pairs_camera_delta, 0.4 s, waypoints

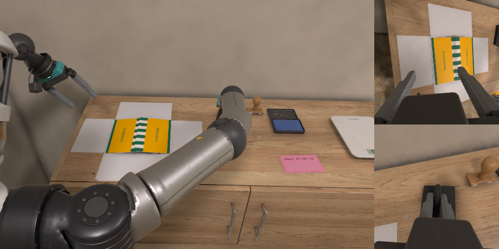R 152 -58 1073, 9 10 99, 95 28 -11, 12. L -333 -80 909, 43 53 73, 90 -35 -27, 80. Camera 1484, 2 -77 -64

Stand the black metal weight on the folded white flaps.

R: position x=+2 y=-27 z=-23 rotation rx=+0.0 ry=+0.1 rz=+0.1 grip=-12 | L: position x=+0 y=+0 z=+0
